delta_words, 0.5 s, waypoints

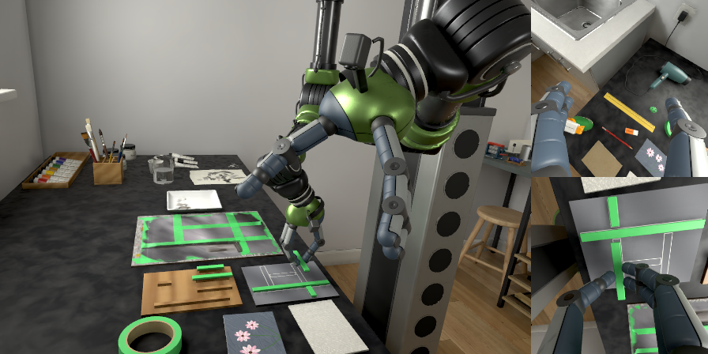R 110 436 789, 0 100 0, -97 0 -25, 8, tips 0 -14 145, 12 11 147, -12 11 147. L 48 118 304, -46 71 -54, -76 0 64, 126, tips 0 75 145, 12 -74 147, -12 -74 147. Base. Camera 486, 2 29 96, 100 -6 0

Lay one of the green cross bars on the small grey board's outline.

R right 1 down 10 ccw 1 close 8t500506498i500495498m500495498 L right 0
